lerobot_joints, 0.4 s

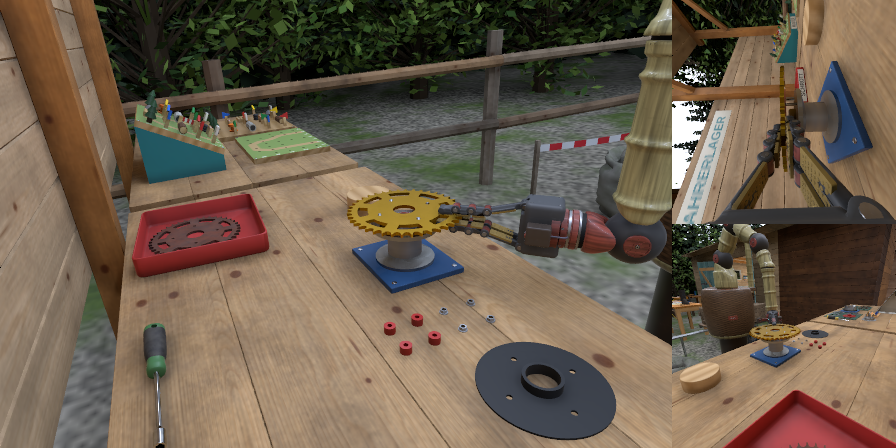R joints -37 35 79 61 55 -89 -94, 609 146 109, 95 -32 2, 2 -1 -100, 6. Torso joints 389. Base. Camera 715 882 435, 12 -90 -41, -99 -10 -8
{"j1.pos": -36.5, "j2.pos": 34.9, "j3.pos": 79.2, "j4.pos": 61.4, "j5.pos": 55.1, "j6.pos": -89.0, "j7.pos": -93.5, "grip.pos": 4, "t1.pos": 388.8, "forward.pos": 0.0, "left.pos": 0.0, "turn_left.pos": 0.0}

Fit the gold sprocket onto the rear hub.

{"j1.pos": -36.6, "j2.pos": 36.4, "j3.pos": 79.0, "j4.pos": 60.3, "j5.pos": 55.0, "j6.pos": -89.6, "j7.pos": -93.4, "grip.pos": 0, "t1.pos": 388.9, "forward.pos": -0.1, "left.pos": 0.0, "turn_left.pos": 0.0}
